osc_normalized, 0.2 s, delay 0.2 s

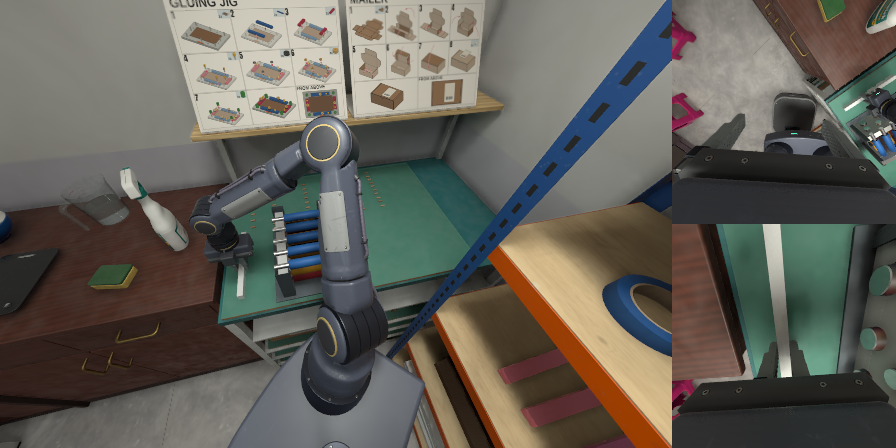R 437 -208 48, 0 0 -100, -71 -70 0, 16. L 458 146 391, 0 0 -100, 0 -100 0, 110. Base. Head -58 49. Camera 14 -67 638, 35 -56 -75, -85 -53 0

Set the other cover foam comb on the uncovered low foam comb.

[-0.106, -0.087, 0.246, 0.000, 0.000, 0.000, 0.75, 0.000, 0.000, 0.000, 0.000, 0.000, 0.000, -1.00, 0.000, 0.000, 0.000, 0.000, 0.000]
